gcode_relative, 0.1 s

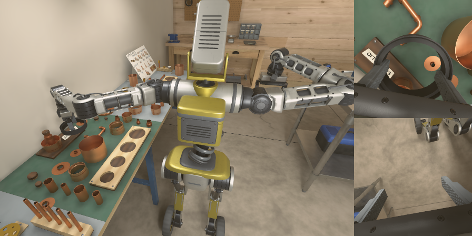R 262 -307 278, 0 0 -100, 0 100 0, 110. L -17 707 131, 0 0 -100, -80 -60 0, 91. Base. Camera -649 -50 720, 80 20 -57, 23 -97 -2

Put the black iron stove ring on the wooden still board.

T2 G91 G1 X0.0 Y0.0 Z0.0 A0.0 B0.0 C0.0 S95.0
